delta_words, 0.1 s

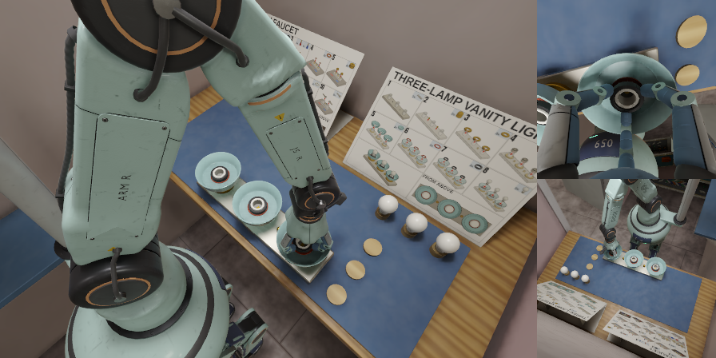R 56 644 263, -1 100 0, 5 0 -100, 44, tips 0 -29 145, 26 16 145, -27 15 146. Base. Camera 743, -4 82 57, 100 4 0

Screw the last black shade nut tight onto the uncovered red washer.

R right 1 cw 28 close 15t500514495i480492492m521491492 B500500500
